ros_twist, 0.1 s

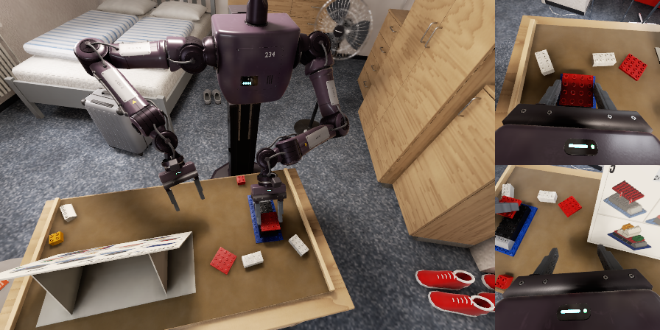R 478 -296 120, 60 22 -77, 34 -94 0, 76. L 568 -40 78, 68 -4 -73, -6 -100 0, 63. Base. Camera 888 -215 781, -62 16 -77, 20 98 5

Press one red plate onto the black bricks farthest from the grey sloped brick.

right_twist: {linear: {x: 0.000, y: 0.000, z: 0.000}, angular: {x: 0.00, y: 0.00, z: 0.00}}
right_gripper: {position: 0.076}
left_twist: {linear: {x: -0.014, y: 0.003, z: -0.026}, angular: {x: 0.00, y: 0.00, z: 0.00}}
left_gripper: {position: 0.053}
cmd_vel: {linear: {x: 0.000, y: 0.000}, angular: {z: 0.00}}
